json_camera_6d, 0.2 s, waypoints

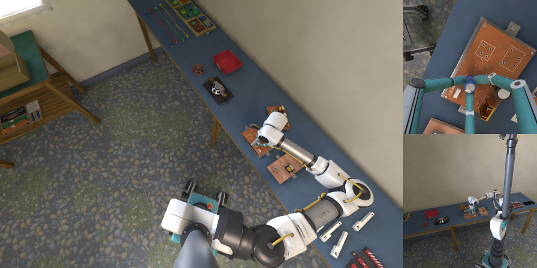R 337 55 1012, 4 36 93, 86 -49 16, 15, tips 0 -13 198, 11 7 199, -13 8 199. Base. Camera 1008, -1 -37 -93
{"arm": {"position": [0.337, 0.055, 1.012], "rotation": [-0.512, -0.794, 0.329, 0.858, -0.489, 0.156], "gripper": 0.015, "thumb": [0.000, -0.013, 0.198], "index": [0.011, 0.007, 0.199], "middle": [-0.013, 0.008, 0.199]}, "base": [0.000, 0.000, 0.000]}

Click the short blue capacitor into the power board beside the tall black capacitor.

{"arm": {"position": [0.337, 0.057, 1.016], "rotation": [-0.509, -0.794, 0.332, 0.860, -0.489, 0.149], "gripper": 0.019, "thumb": [0.000, 0.008, 0.191], "index": [-0.018, -0.010, 0.184], "middle": [0.016, -0.011, 0.184]}, "base": [0.000, 0.000, 0.000]}
